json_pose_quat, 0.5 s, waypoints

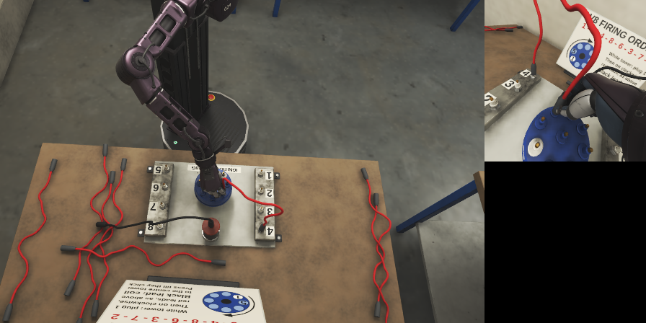R 425 -541 970, 27 18 -95, 57 -82 1, 8, tips 14 31 105, 18 54 108, 3 49 107, -8 33 56, -18 33 50. Base. Camera 627 -931 2069, -16 42 -90, 86 51 8
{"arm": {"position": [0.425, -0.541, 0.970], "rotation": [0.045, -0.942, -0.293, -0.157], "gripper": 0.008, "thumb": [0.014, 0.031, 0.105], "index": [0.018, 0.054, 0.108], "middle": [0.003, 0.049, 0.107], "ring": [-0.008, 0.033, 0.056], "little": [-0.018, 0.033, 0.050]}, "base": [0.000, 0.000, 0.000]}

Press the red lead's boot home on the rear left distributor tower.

{"arm": {"position": [0.423, -0.539, 0.961], "rotation": [0.021, -0.936, -0.300, -0.184], "gripper": 0.000, "thumb": [0.013, 0.054, 0.095], "index": [0.017, 0.041, 0.105], "middle": [0.003, 0.042, 0.104], "ring": [-0.008, 0.033, 0.055], "little": [-0.017, 0.033, 0.050]}}
